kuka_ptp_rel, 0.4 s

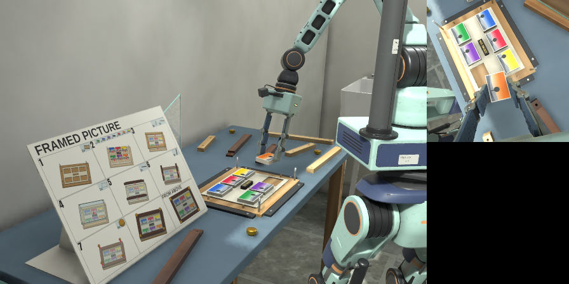R joints -4 38 50 134 -34 20 -51, 205 322 82, -19 24 -95, 76 65 1, 45. Torso joints 384. Base. Camera -1103 680 516, 95 -13 -29, -13 -99 2

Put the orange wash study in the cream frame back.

PTP_REL {A1 -10.40, A2 2.48, A3 -5.17, A4 2.06, A5 -5.53, A6 -4.06, A7 0.67}
GRIP(35.1)
